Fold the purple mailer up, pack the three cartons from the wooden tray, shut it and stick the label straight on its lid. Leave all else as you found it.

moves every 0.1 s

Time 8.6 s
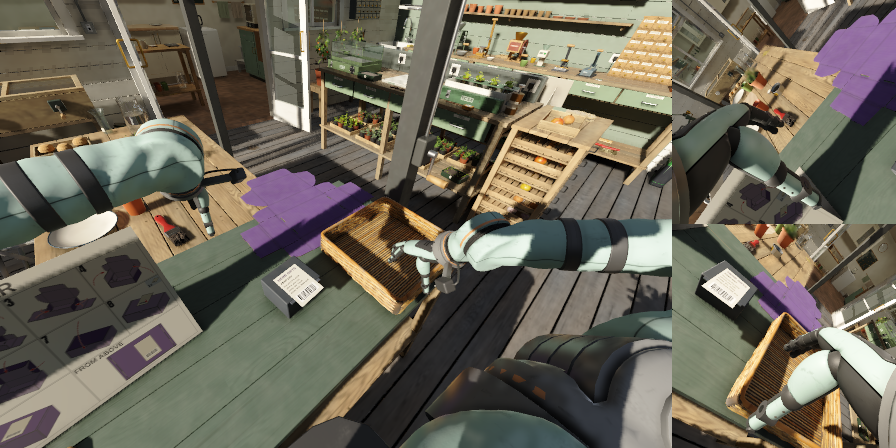C542 R543611333500600500443500582081t513490603i518589604m503590605e620543285 L437584345500600500557500418080t513510603i518411604m503411605e409538262 E465539

R500498499 L500498498
E509500
E531500
E563500
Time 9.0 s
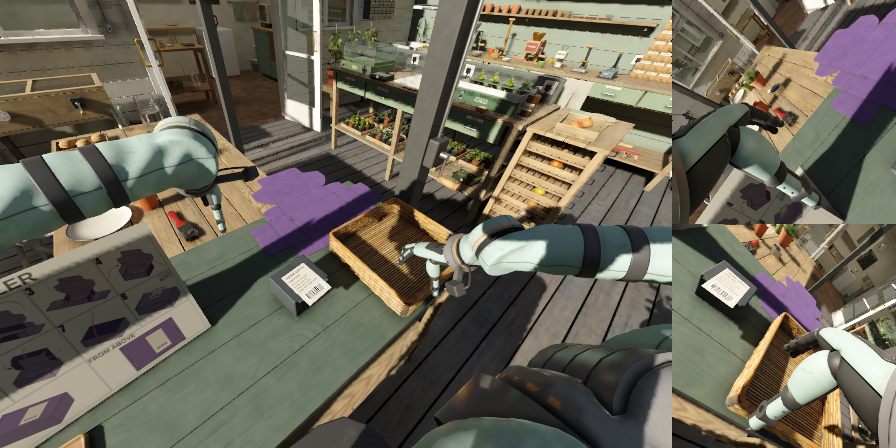C542 R550611330500600500449500586081t513490603i518589604m503590605e624542276 L445584349500600500551500414080t513510603i518411604m503411605e411538269 E469539

E596500
E622500
L499499499 E637500
E639500
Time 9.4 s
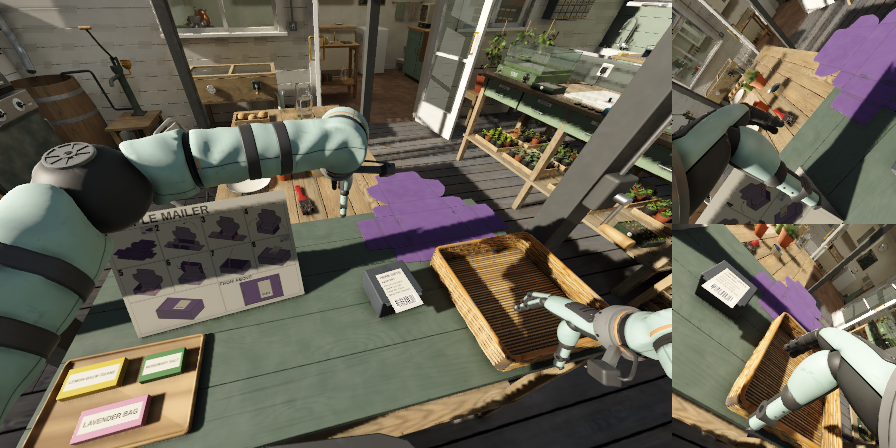C543 R594610291500600500498500600081t513490603i518589604m503590605e632542208 L513584360500600500502500400080t513510603i518411604m503411605e444538307 E499539

E628500
E604500
E571500
hold
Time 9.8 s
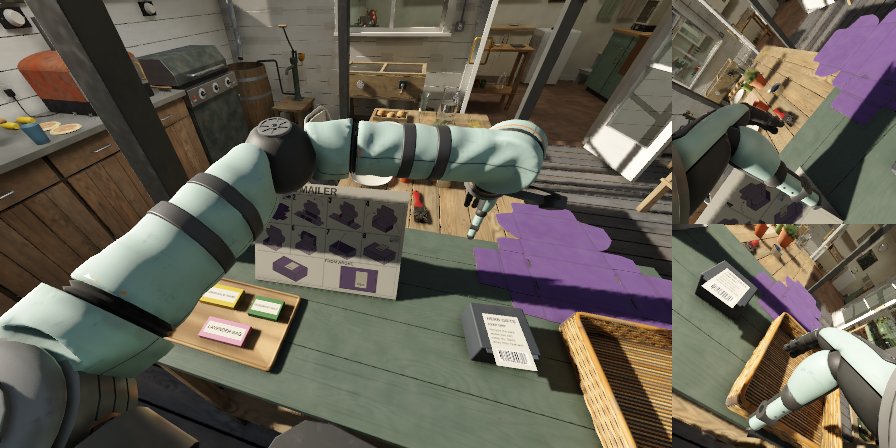C542 R613611246500600500540500592081t513490603i518589604m503590605e611542155 L567584343500600500460500408080t513510603i518411604m503411605e482538323 E524539

hold
hold
hold
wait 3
E491502
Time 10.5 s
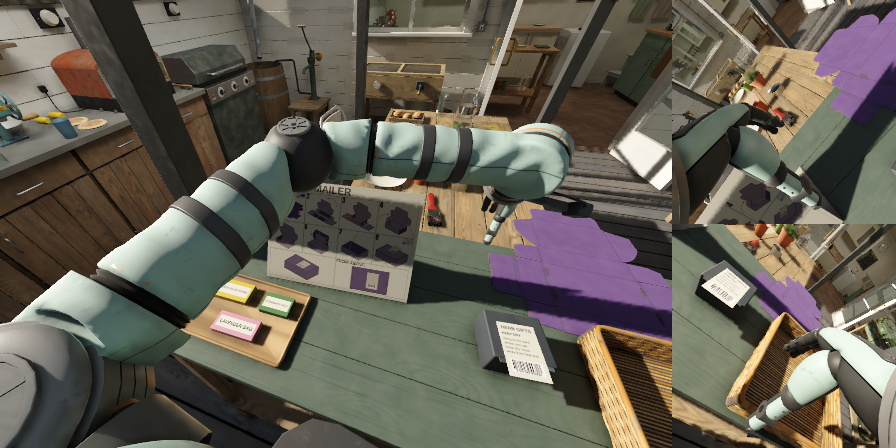C542 R613611242500600500543500590081t513490603i518589604m503590605e609542151 L571584340500600500457500410080t513510603i518411604m503411605e486538324 E526539

E468507
E438514
E415519
E412520
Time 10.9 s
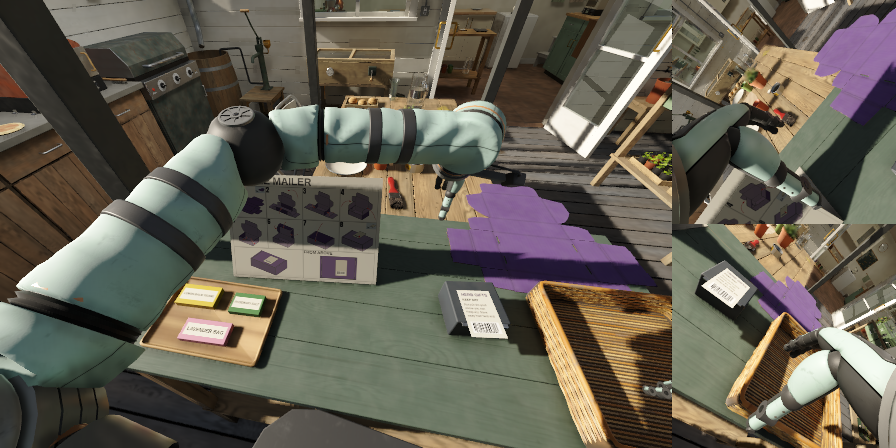C545 R608609266500600500523500597081t513490603i518589604m503590605e623541176 L546583353500600500477500403080t513510603i518411604m503411605e466537319 E514542

E431515
hold
hold
hold
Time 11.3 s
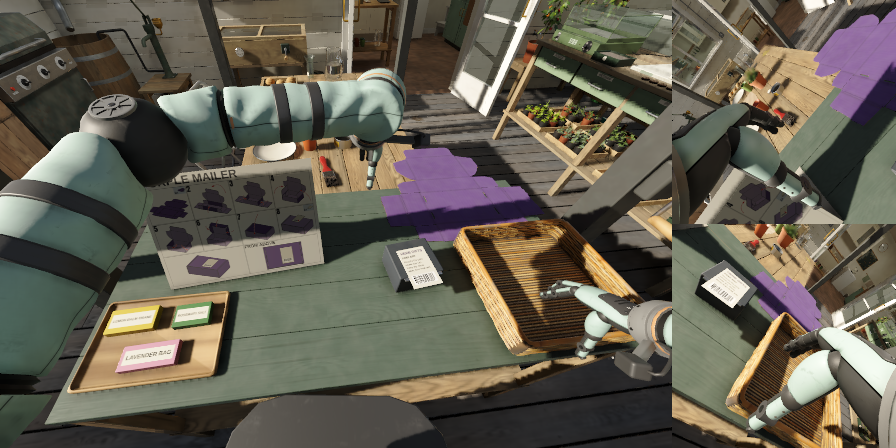C548 R596608291500600500500500600081t513490603i518589604m503590605e631540207 L516582361500600500500500400080t513510603i518411604m503411605e445536310 E500545

hold
hold
hold
hold
B501497501
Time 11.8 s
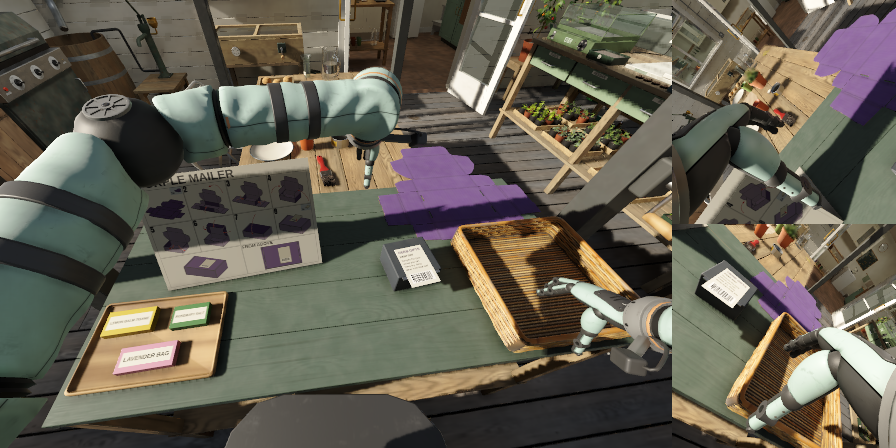C548 R595608291500600500500500600081t513490603i518589604m503590605e631540207 L515582361500600500500500400080t513510603i518411604m503411605e445536309 E500545

B503488502
R500499499 B506476504
B509464506
B512453508
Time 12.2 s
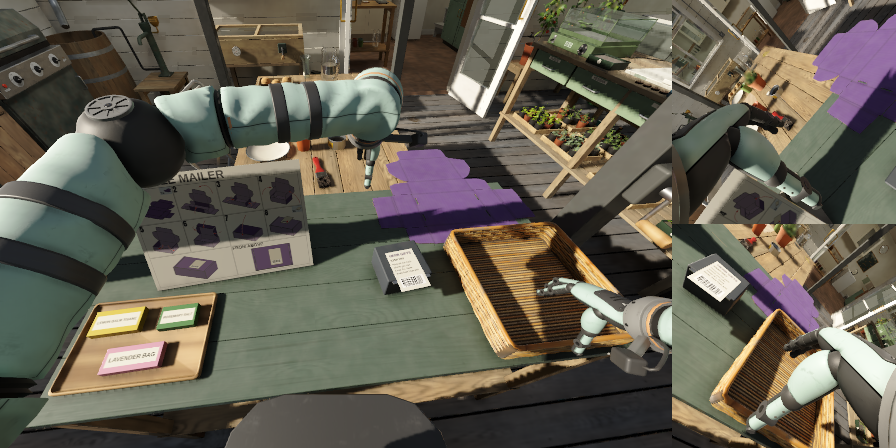C548 R596608291500600500500500600081t513490603i518589604m503590605e631540207 L516582362500600500500500400080t513510603i518411604m503411605e445536309 E500545

B514445509
B516442510
B516441510
B515442510
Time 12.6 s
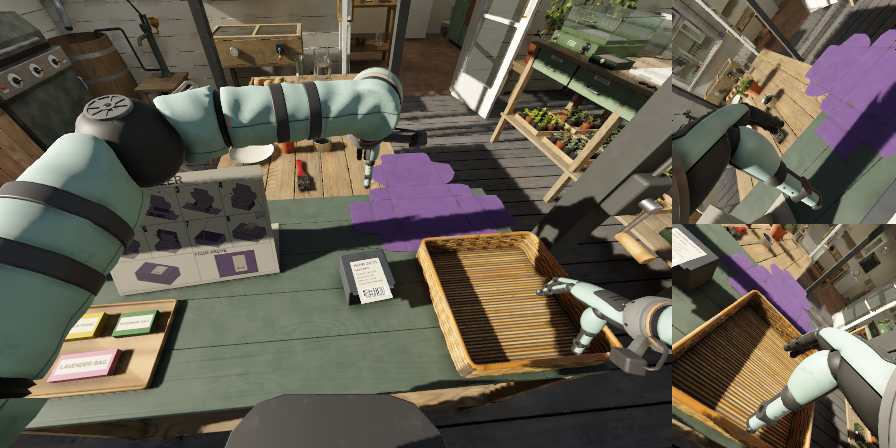C548 R595609291500600500500500600081t513490603i518589604m503590605e627540206 L515582361500600500500500400080t513510603i518411604m503411605e441536308 E500545

B514446510
B512454508
B509464506
B506475504
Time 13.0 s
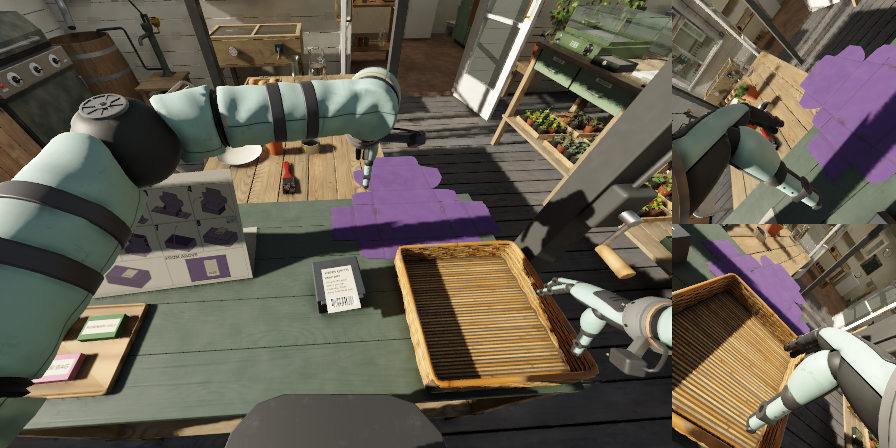C548 R594609291499600500500500600081t513490603i518589604m503590605e628540206 L514582361499600500500500400080t513510603i518411604m503411605e441536308 E500545

B503488502
hold
B500500500
B501499500
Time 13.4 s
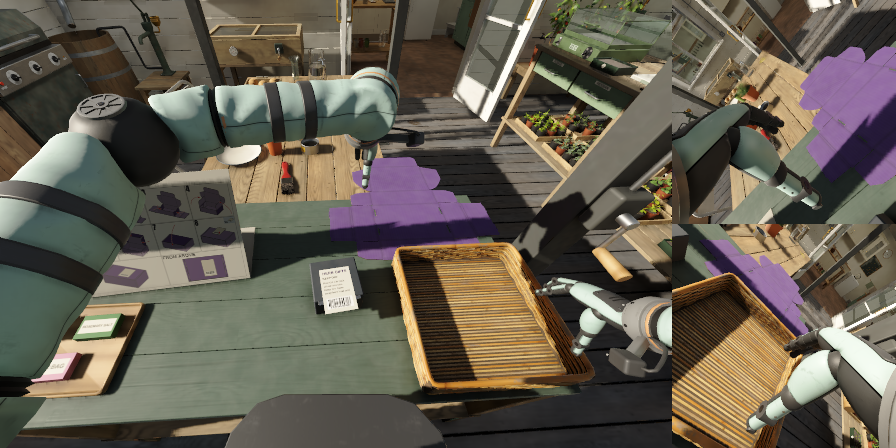C548 R595608291500600500500500600081t513490603i518589604m503590605e632540208 L514582361500600500500500400080t513510603i518411604m503411605e445536309 E500545

B501497501
B501496501
B501495501
B501494501
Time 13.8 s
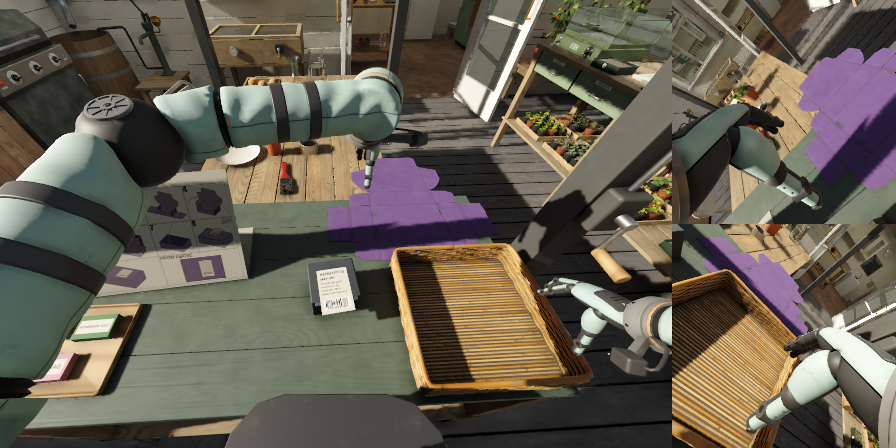C548 R595609291500600500500500600081t513490603i518589604m503590605e630540207 L515582361500600500500500400080t513510603i518411604m503411605e444536309 E500545

B501494501
B502494501
B502493501
B502492501
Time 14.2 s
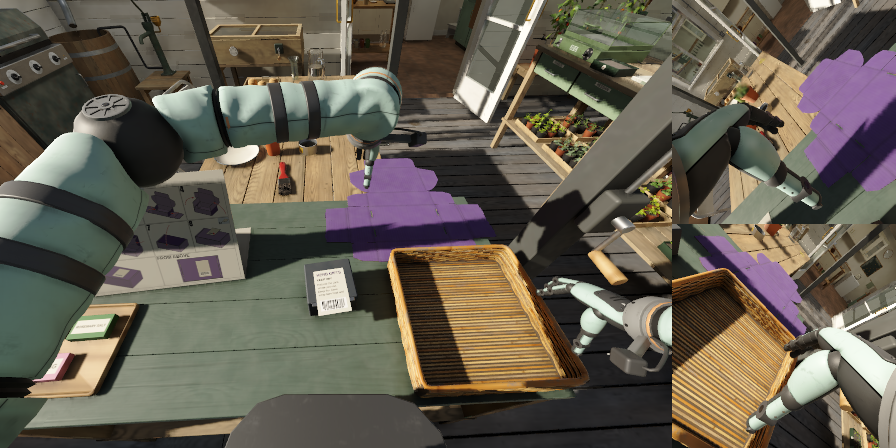C548 R595608291500600500500500600081t513490603i518589604m503590605e632540208 L515582361500600500500500400080t513510603i518411604m503411605e445536309 E500545

B502491501
R500499499 B502491502
B503490502
B503490502
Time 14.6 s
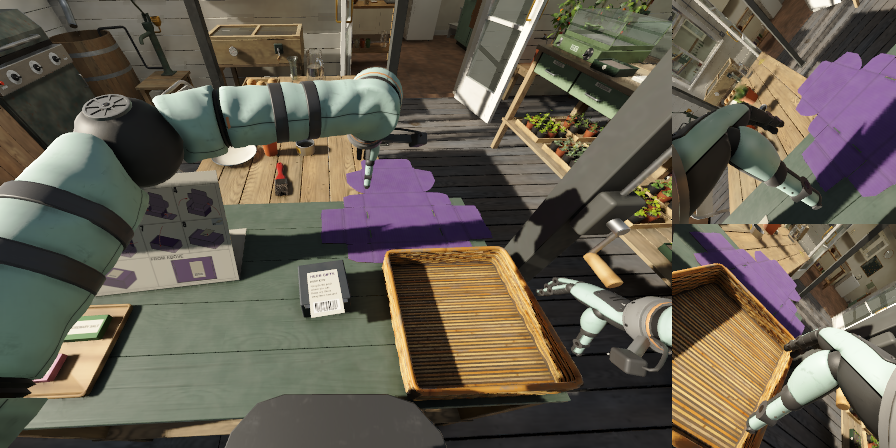C548 R595608291500600500500500600081t513490603i518589604m503590605e631540208 L515582361500600500500500400080t513510603i518411604m503411605e445536309 E500545

B502490502
B502490502
B503490501
B503490501
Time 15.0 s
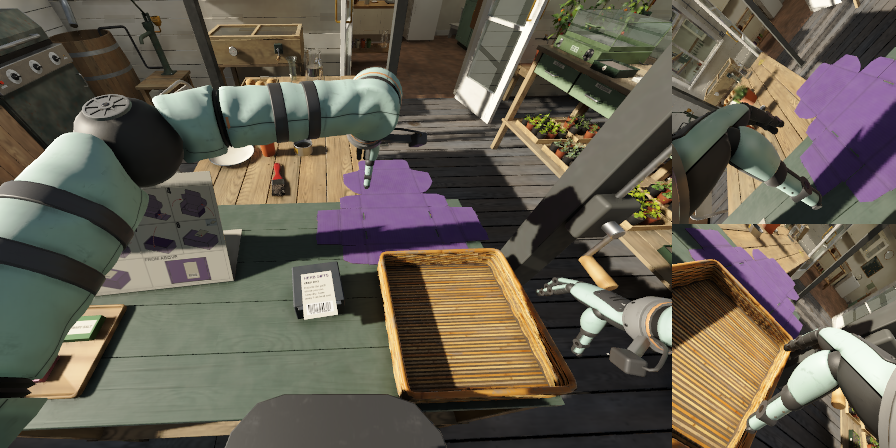C548 R595608291500600500500500600081t513490603i518589604m503590605e631540208 L515582361500600500500500400080t513510603i518411604m503411605e445536309 E500545

B503490502
B503490502
B502490502
B502490502
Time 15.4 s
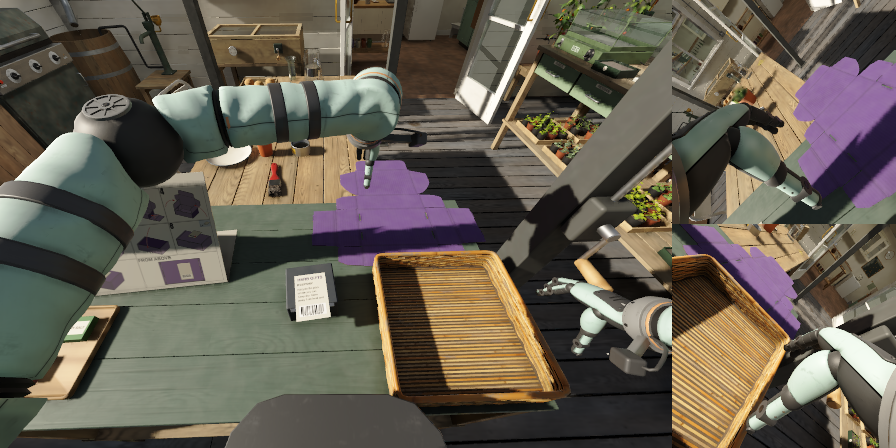C548 R595608291500600500500500600081t513490603i518589604m503590605e631540207 L515582361500600500500500400080t513510603i518411604m503411605e444536309 E500545

B502490502
B502491501
B502492501
B502493501
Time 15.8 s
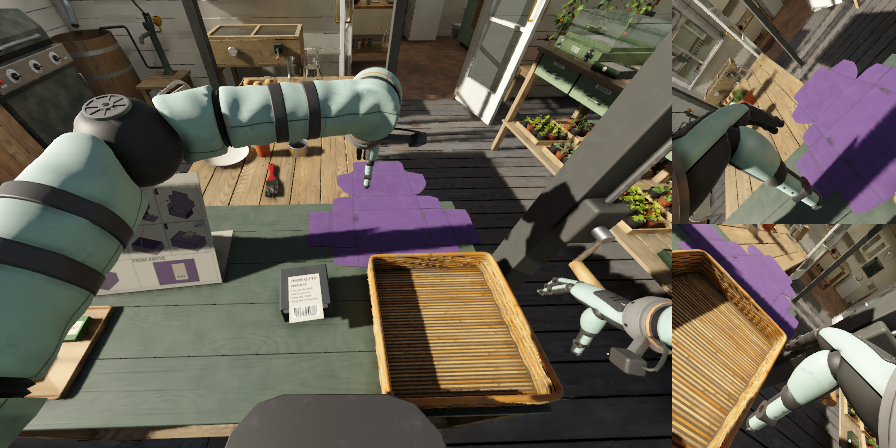C548 R595608291500600500500500600081t513490603i518589604m503590605e631540207 L515582361500600500500500400080t513510603i518411604m503411605e444536309 E500545

B502493501
B502493501
B502494501
B501495501
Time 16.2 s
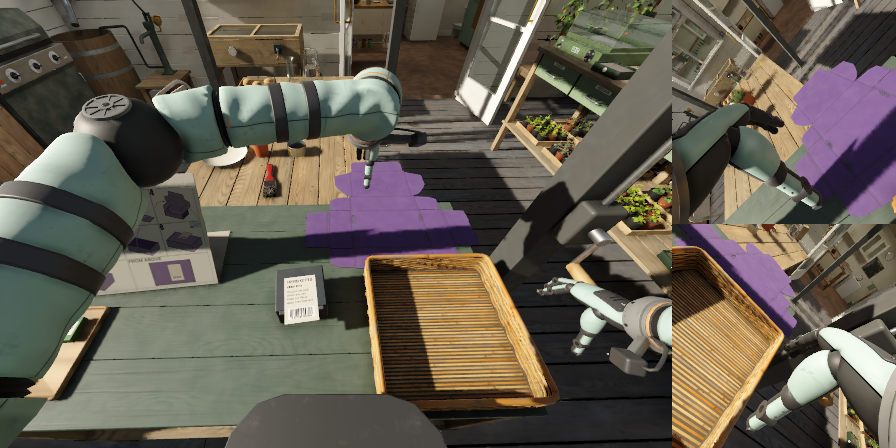C548 R595608291500600500500500600081t513490603i518589604m503590605e631540207 L515582361500600500500500400080t513510603i518411604m503411605e444536309 E500545

B501496501
L498498498 B501497501
hold
B500499500
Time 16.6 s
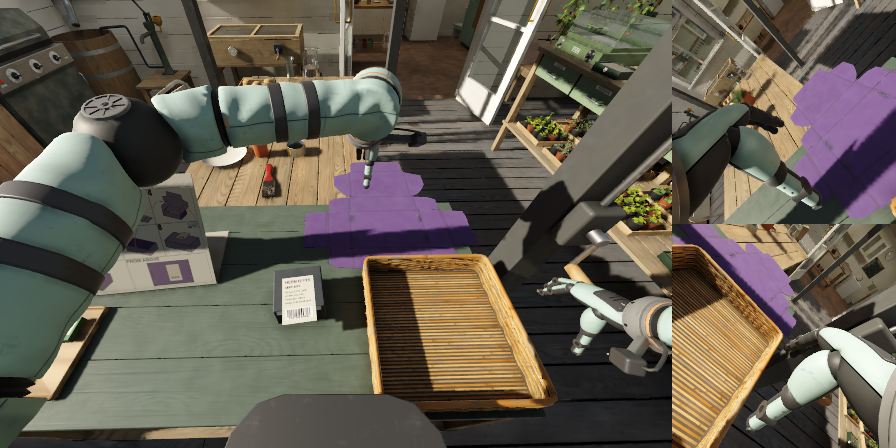C548 R595608291500600500500500600081t513490603i518589604m503590605e631540207 L515582361500600500500500400080t513510603i518411604m503411605e444536309 E500545

hold
hold
hold
hold
hold
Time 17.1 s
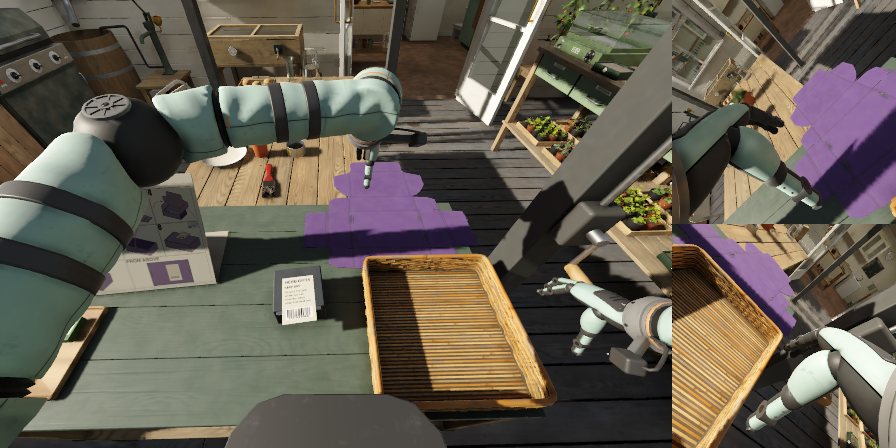C548 R595608291500600500500500600081t513490603i518589604m503590605e631540207 L515582361500600500500500400080t513510603i518411604m503411605e445536309 E500545

hold
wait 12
R499502499 L499502499
R499509500e500507503 L499510499e500517503
R499519500499500500500e500515505 L499518500e499528506
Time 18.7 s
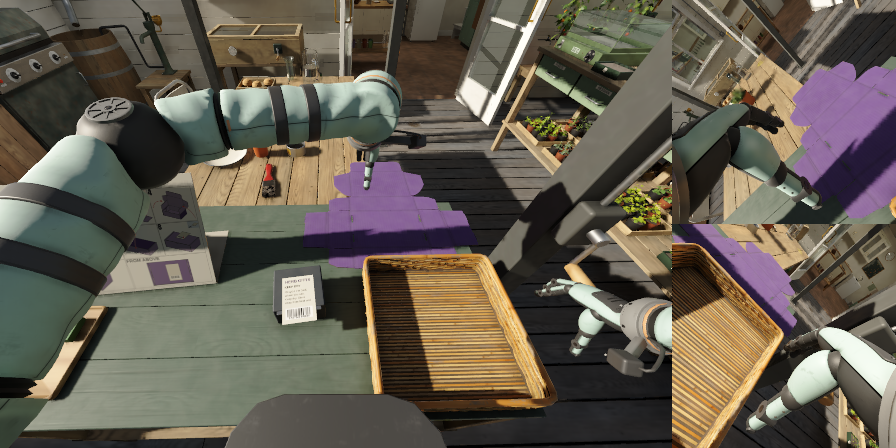C548 R595609291500600500499500600081t513490603i518589604m503590605e631540208 L515583361500600500500500400080t513510603i518411604m503411605e445538310 E500545

R499526501497500501500e500520508 L499523500499500500500e499531507
R499527502497500500500e500520509 L499521500e498528507
R499523501498500500500e500521506 L499516499e498524507
R499513499e499517501 L498507498501500500500e498516505
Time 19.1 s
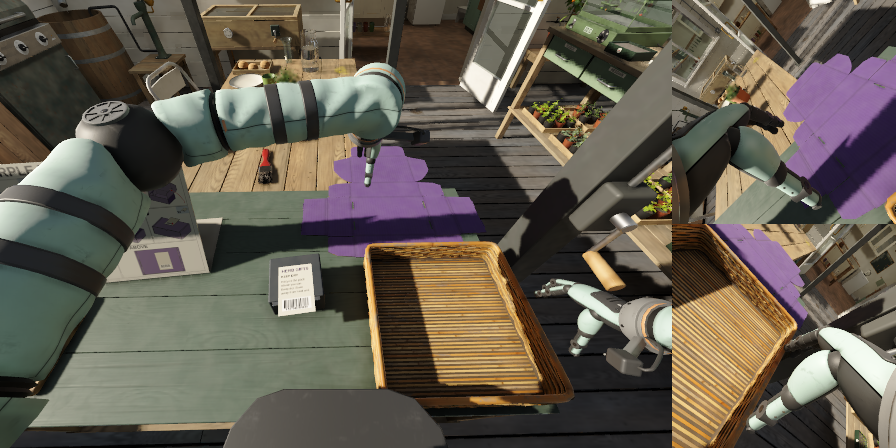C550 R595611288500600496499504600081t513490603i518589604m503590605e631539207 L515583357500600499500499400080t513510603i518411604m503411605e444541308 E500545

R499502498e499507500 L499498497e500506503
hold
hold
hold
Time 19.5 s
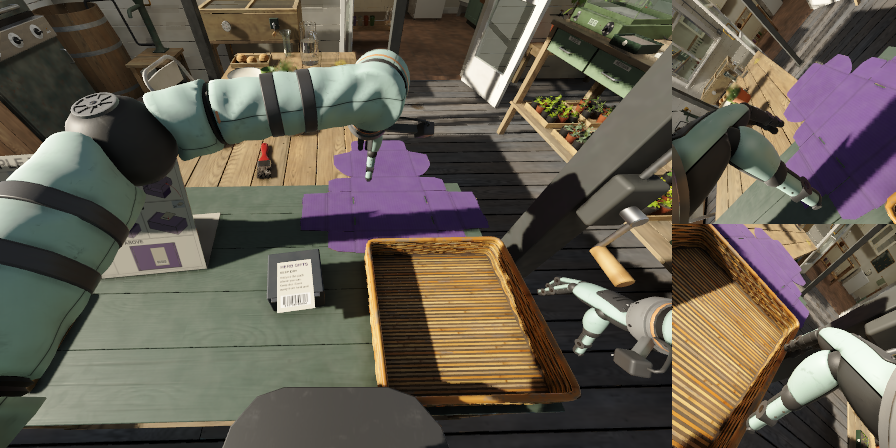C551 R595609286499600496499504600081t513490603i518589604m503590605e631538205 L515580355500600500500500400080t513510603i518411604m503411605e443539308 E500545

hold
hold
B500500499
B500500497
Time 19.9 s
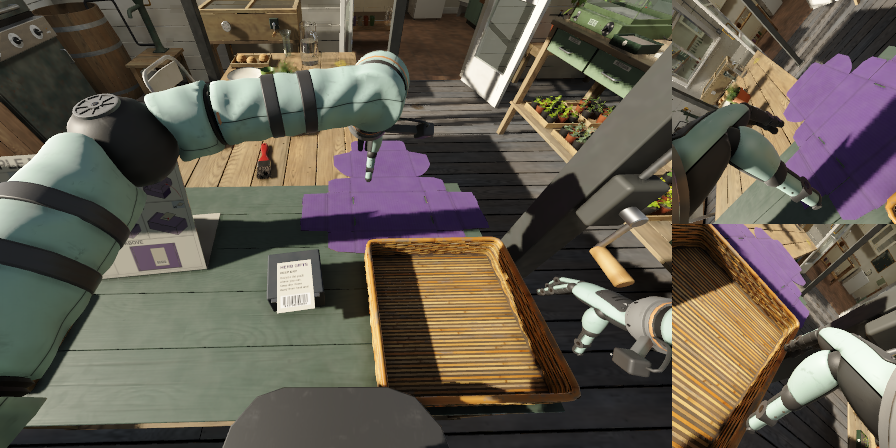C551 R595610286499600496499504600081t513490603i518589604m503590605e631538205 L515580355500600499500499400080t513510603i518411604m503411605e443539307 E500545

B500500495
B500500494
B500500493
B500500491
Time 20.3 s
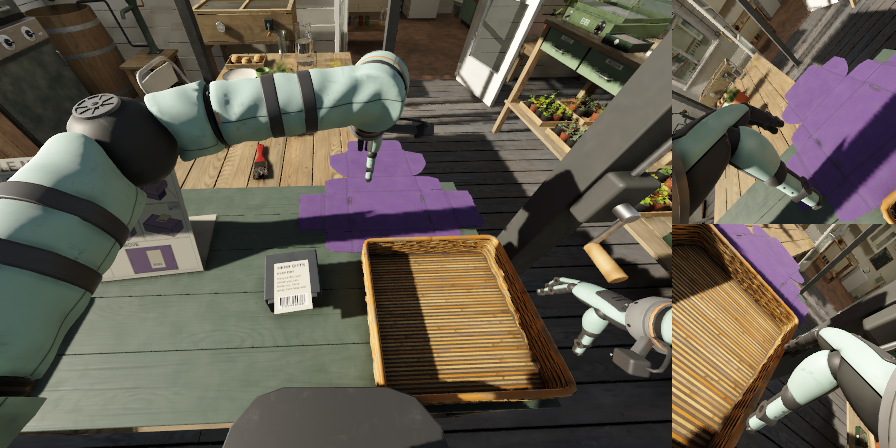C551 R595610286499600496499504600081t513490603i518589604m503590605e631538205 L515580355500600499500499400080t513510603i518411604m503411605e443539307 E500545

B500500490
B500500488
B500500487
B500500486
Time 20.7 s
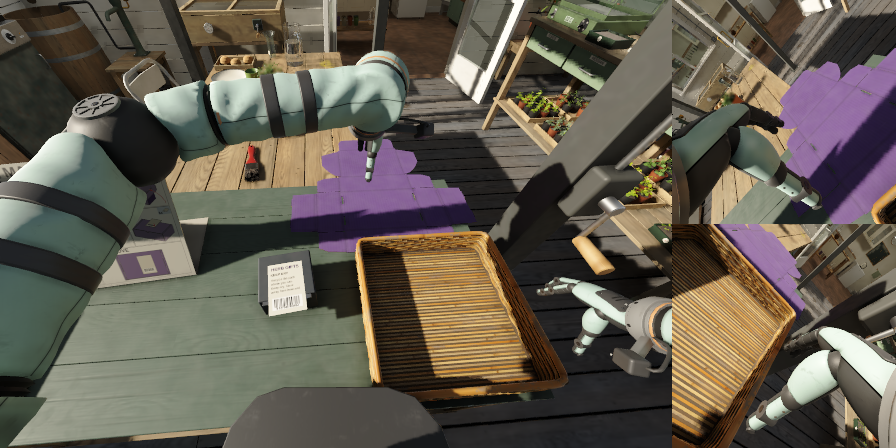C551 R595610286499600496499504600081t513490603i518589604m503590605e631538205 L515580355500600499500499400080t513510603i518411604m503411605e443539307 E500545

B500500486
B500500485
B500500484
B500500483
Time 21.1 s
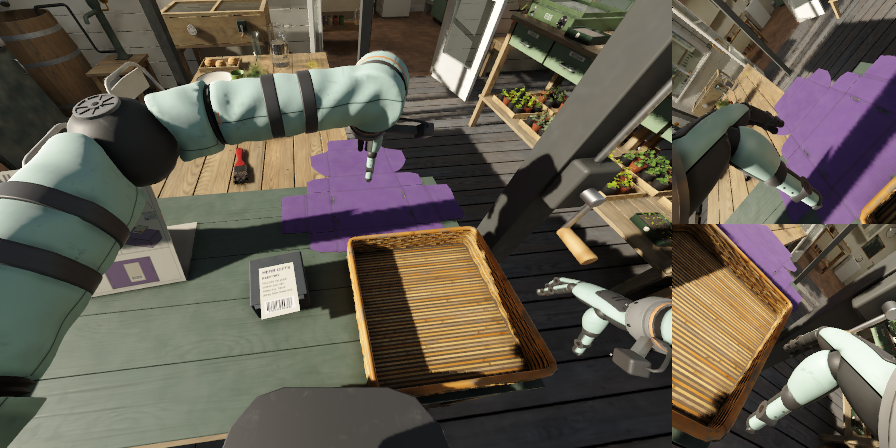C551 R595610286499600496499504600081t513490603i518589604m503590605e631538204 L515580355500600499500499400080t513510603i518411604m503411605e444539308 E500545

B500500483
B500500483
B500500483
B500500482
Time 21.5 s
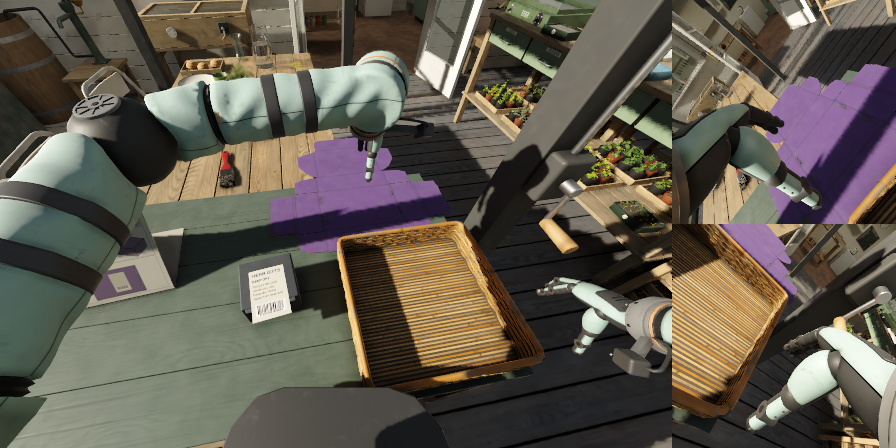C551 R595610286499600496499504600081t513490603i518589604m503590605e631538205 L515580355500600499500499400080t513510603i518411604m503411605e443539307 E500545

B500500482
B500500483
B500500484
B500500484
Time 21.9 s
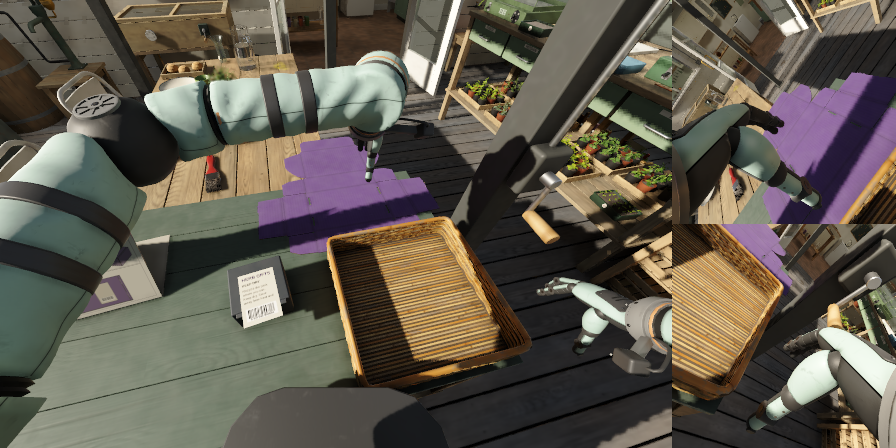C551 R595610286499600496499504600081t513490603i518589604m503590605e631538205 L515580355500600499500499400080t513510603i518411604m503411605e443539307 E500545

B500500485
B500500486
B500500487
B500500488
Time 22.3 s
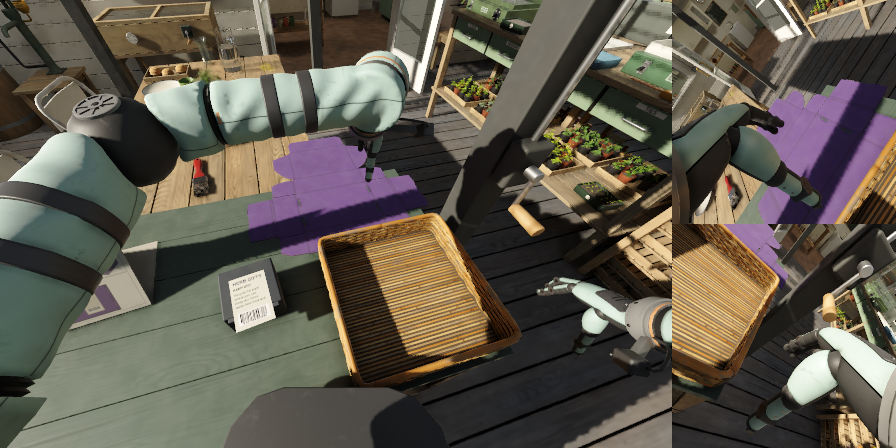C551 R595610286499600496499504600081t513490603i518589604m503590605e631538205 L515580355500600499500499400080t513510603i518411604m503411605e443539307 E500545

B500500489
B500500490
B500500492
B500500493
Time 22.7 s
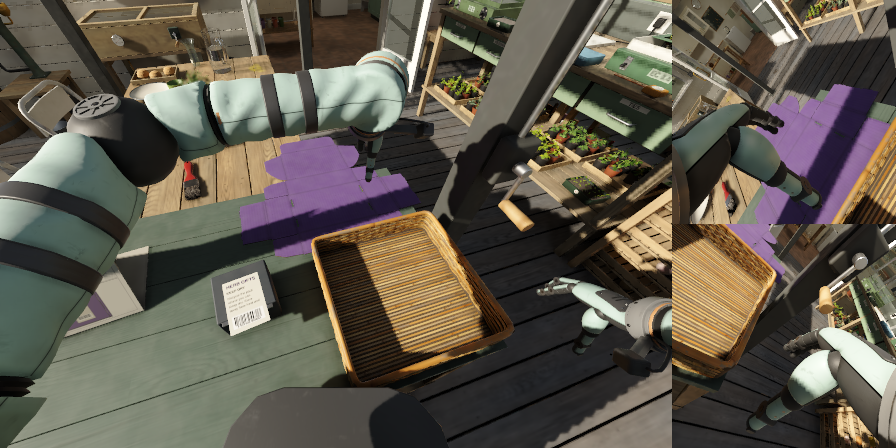C551 R595610286499600496499504600081t513490603i518589604m503590605e631538205 L515580355500600499500499400080t513510603i518411604m503411605e443539307 E500545

B500500495
B500500496
hold
hold
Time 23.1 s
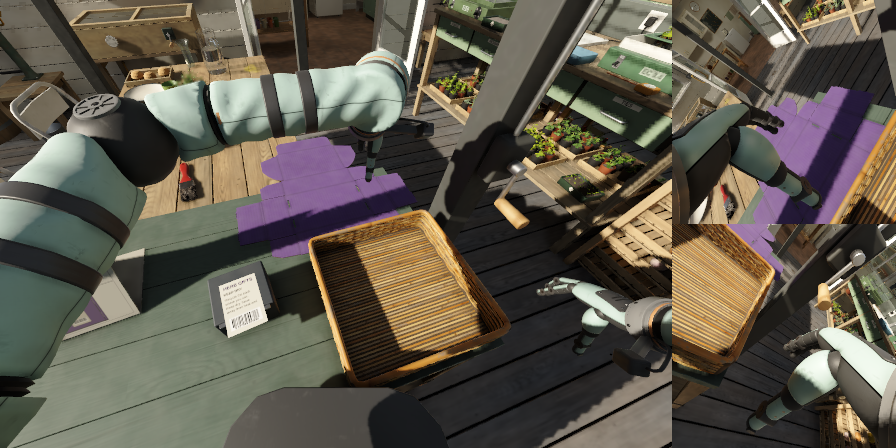C551 R595610286499600496499504600081t513490603i518589604m503590605e631538205 L515580355500600499500499400080t513510603i518411604m503411605e444539307 E500545

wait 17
Li499500500m500508500
Li497500500m500529494
Li496500500m501547476
Li496500500m502542464
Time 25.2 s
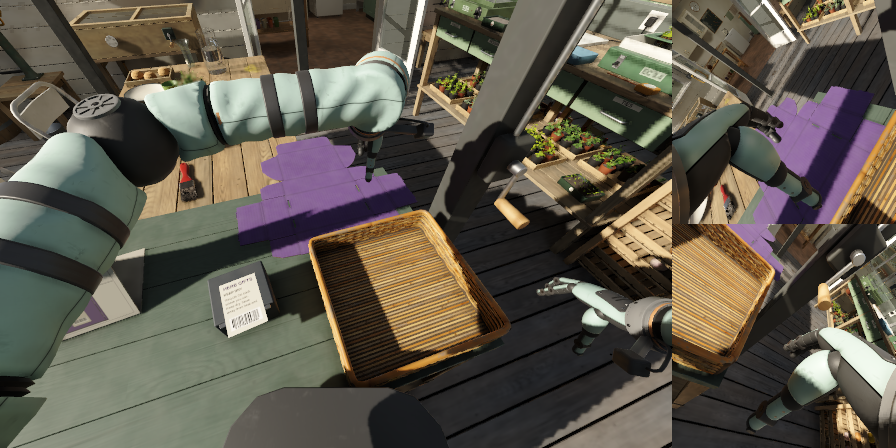C551 R595610286499600496499504600081t513490603i518589604m503590605e631538205 L515580355500600499500499400072t513510603i515411604m503439599e443539307 E500545

Lm502524467
hold
hold
Lm500501495
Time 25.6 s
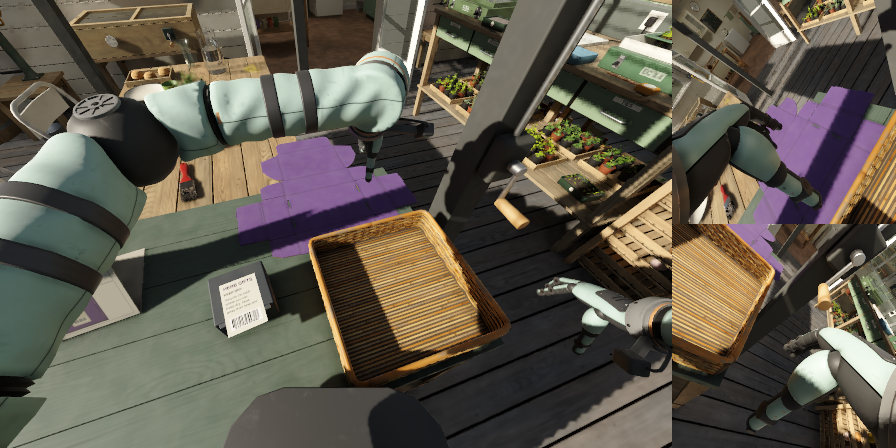C551 R595610286499600496499504600081t513490603i518589604m503590605e631538205 L515580355500600499500499400060t513510603i513412604m505463566e443539307 E500545

hold
Ri499500500m500492500
Ri497500500m500471494
Ri496500500m501453476
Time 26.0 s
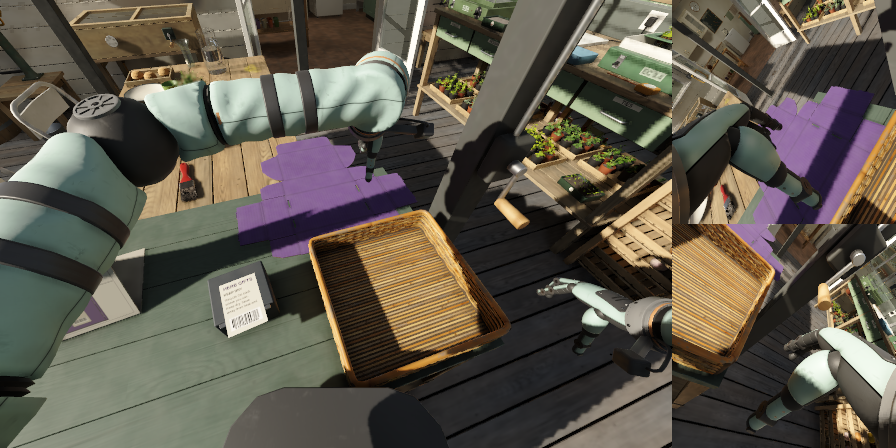C551 R595610286499600496499504600081t513490603i517589604m503579605e631538205 L515580355500600499500499400060t513511603i513412604m505464563e443539307 E500545

Ri496500500m502457464
Rm502476467
hold
Rm500498492
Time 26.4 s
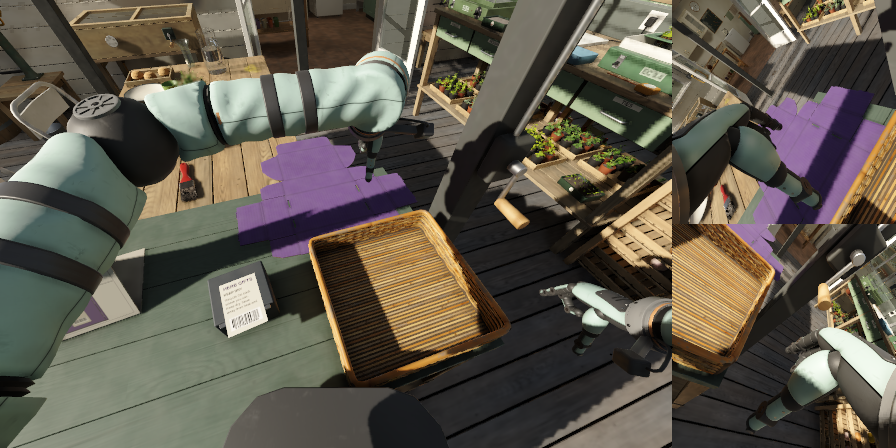C551 R595610286499600496499504600060t513490603i513588604m505537568e631538205 L515580355500600499500499400060t513511603i513412604m505464563e443539307 E500545

Rm500499495
hold
hold
R500498501501501500500e501504499
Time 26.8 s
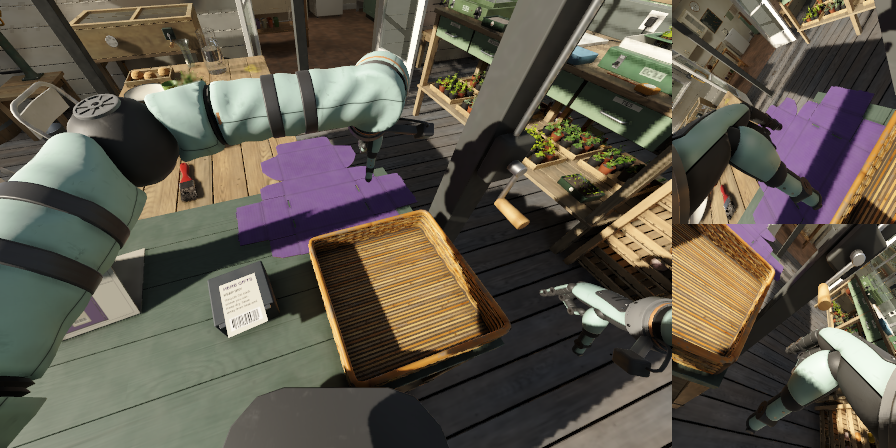C551 R595610286499600496499504600060t513489603i513588604m505536563e631538205 L515580355500600499500499400060t513511603i513412604m505464563e443539307 E500545

R501498503e501510500
R502499504501502500500e502514498
R502499505502502501500e501518497
R500499507502502502500e501522499
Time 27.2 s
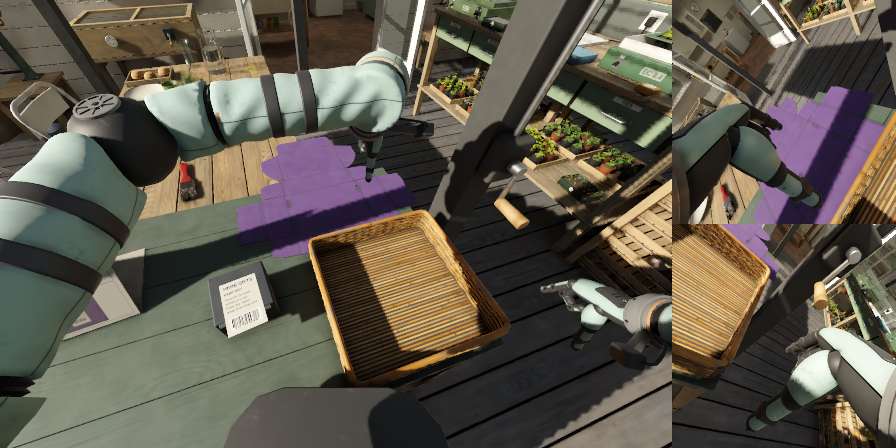C551 R596610288499600497502503600060t513489603i513588604m505536563e632544204 L515580355500600499500499400060t513511603i513412604m505464563e444539307 E500545

R497500509502502502500e502527501
R494501512502501503500e501533507
R489502515501499505500e500538511
R484502517501497505500e499542516
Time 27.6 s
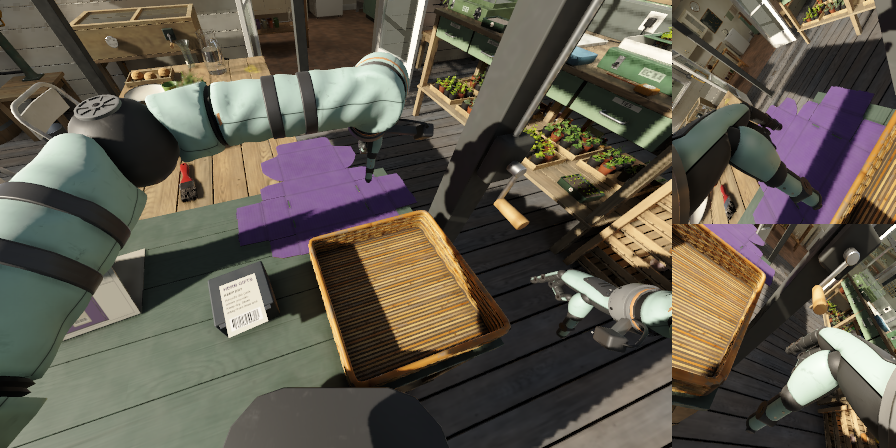C551 R594611294493600500503500600060t513489603i513588604m505536563e632558206 L515581356500600500500500400060t513511603i513412604m505464563e444539308 E500545

R477501520502495506500e498542521
R469500523502493506500e496543530
R462498525501490506500e494541538
R456494525501487505500e491538545
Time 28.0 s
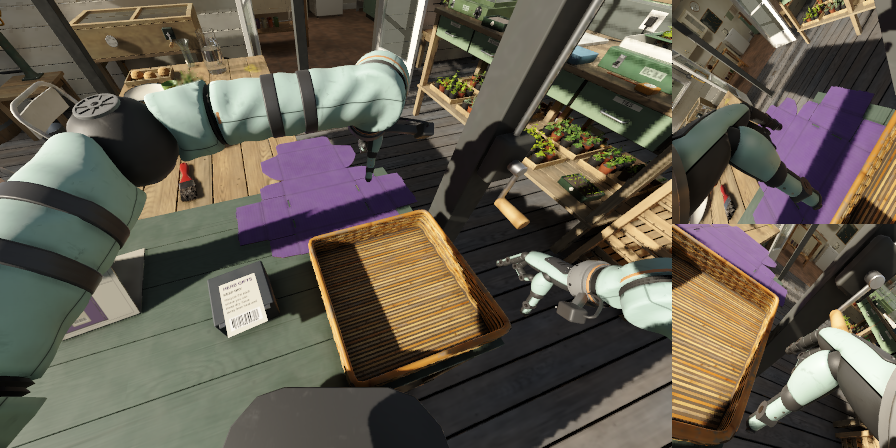C551 R581612304484599500492499600060t513489603i513588604m505536563e630576219 L515580355500600499500499400060t513511603i513412604m505464563e443539307 E500545

R450490525502483504500e487534551
R445486523503481503500e484529556
R442483520504479501500e481521560
R441480517504478499500e478513562
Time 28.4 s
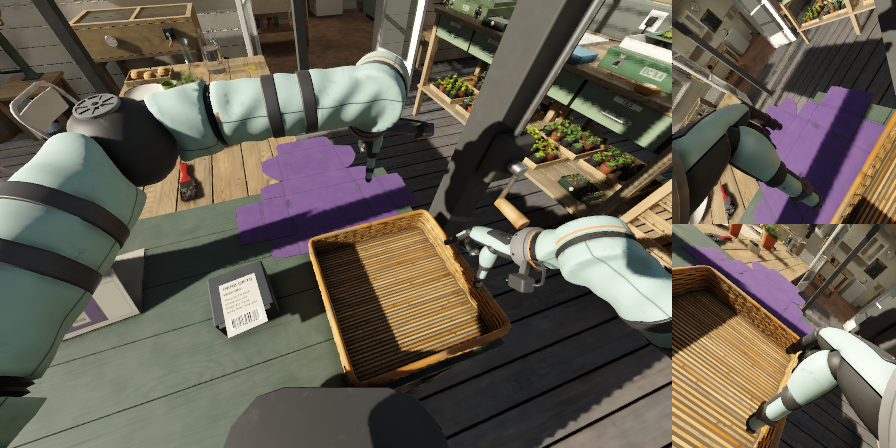C551 R558607314481598498465495594060t513489603i513588604m505536563e624588243 L515580355500600499500499400060t513511603i513412604m505464563e443539307 E500545

R442477513505477497500e475505561
R445475508506477495500e473498558
R449476503506478493500e473492555
R455477500507479492500e473487549
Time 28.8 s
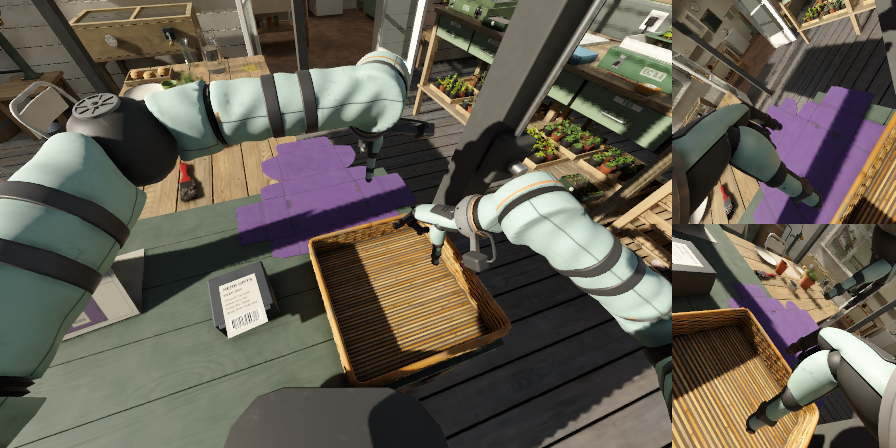C551 R534598318490600501435493576060t513489603i513588604m505536563e613587269 L515580355500600499500499400060t513511603i513412604m505464563e444539307 E500545

R460479498507481491500e474484542
R466481497507483491500e476483536
R472483496506486492500
R479487496505489493500
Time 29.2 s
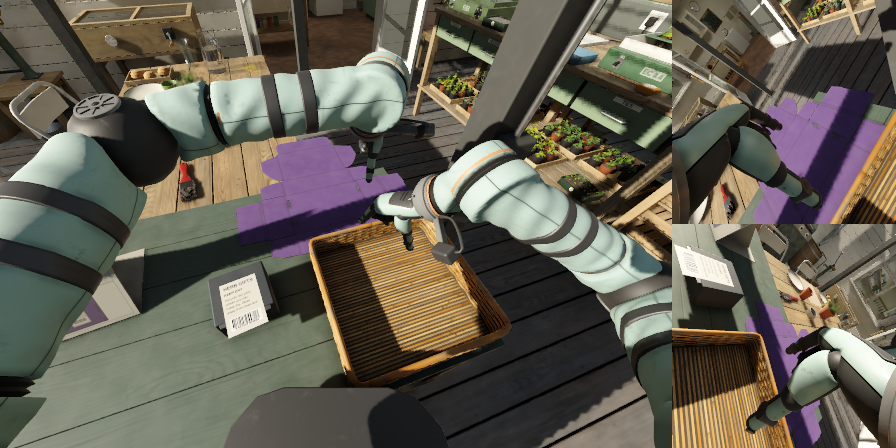C551 R521591318502600509418496558060t513489603i513588604m505536563e602579286 L515581355500600499500499400060t513511603i513412604m505464563e444539307 E500545

R484490496504491494500
R489493496503494496500
R495495498502497498500
R498497499
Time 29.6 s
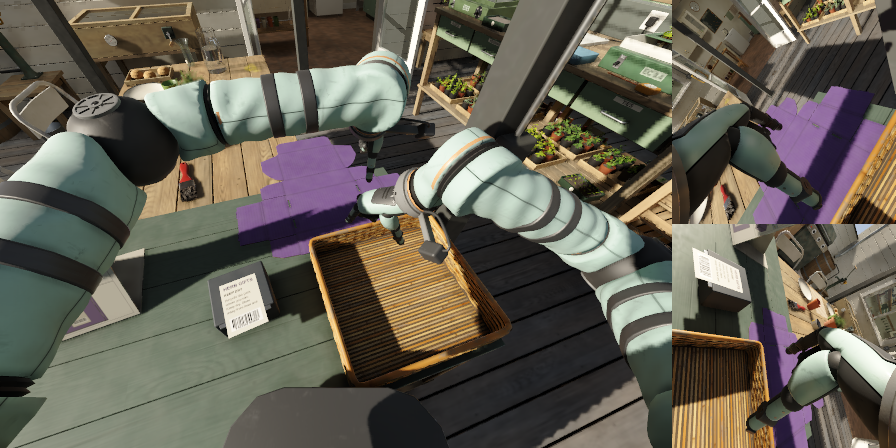C551 R516588317509598515412500548060t513489603i513588604m505536563e598575291 L515580355500600499500499400060t513511603i513412604m505464563e444539307 E500545

hold
hold
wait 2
R499497498
R498497497
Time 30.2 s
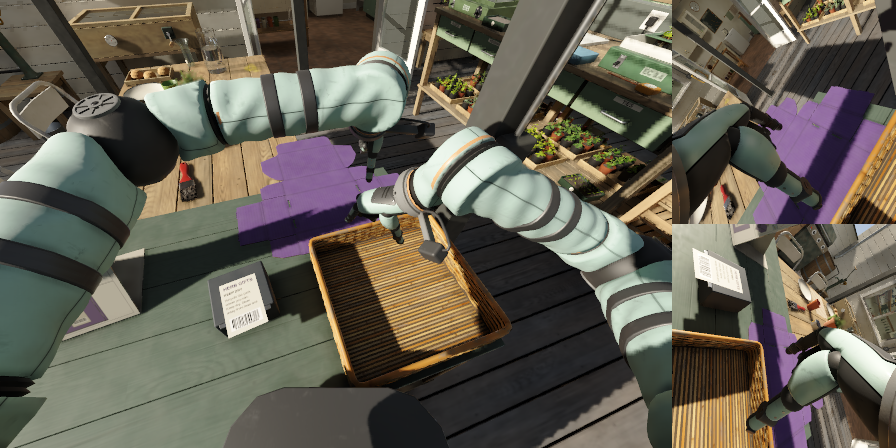C551 R515587317508598515412500548060t513489603i513588604m505536563e598575291 L515580355500600499500499400060t513511603i513412604m505464563e444539307 E500545

hold
hold
L479506494501506499500t500499500i500501500
L459514489503512498500t500494501i500507500
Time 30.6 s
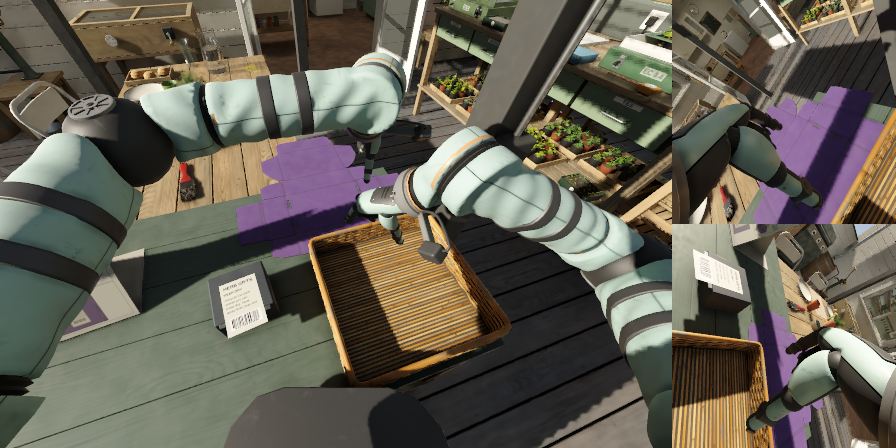C551 R515587317508598515412500548060t513489603i513588604m505536563e597575291 L514581355500600500499500400060t513510603i513412604m505464563e439540307 E500545

L449518487503514497500t500491499i500512493
R497499502 L448518487502514497500t500488494i500511490
R496506519 L450518487502514497500t500487488i500510487
R494513537 L452519487502514497500t500489488i500503494
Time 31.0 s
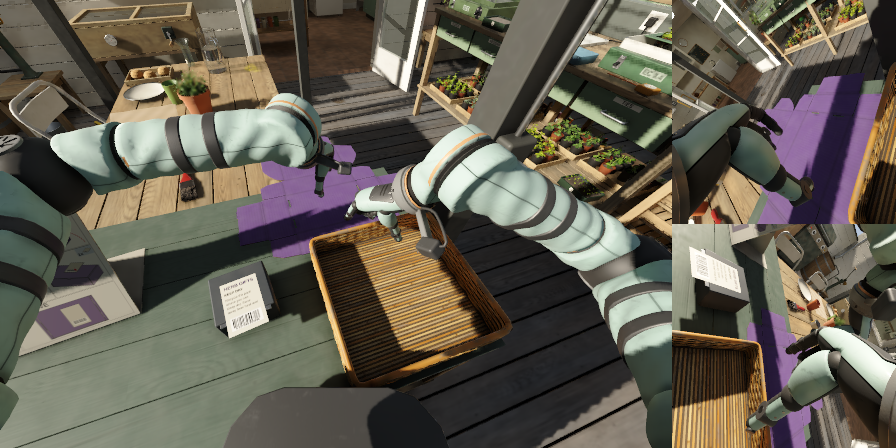C551 R515588320508598515412500547060t513489603i513588604m505536563e597576291 L491590349506600504476505403038t513496599i513428596m505464563e412549302 E500545

R493516545500500500500 L453522488503513498500t500496493i500504495
R492517546 L455524489502513498500t500496496
R492517546e475513506 L456526488502513498500t500497500i500505498m500500499
R492517546 L457527488502512497500t500499499i500501500
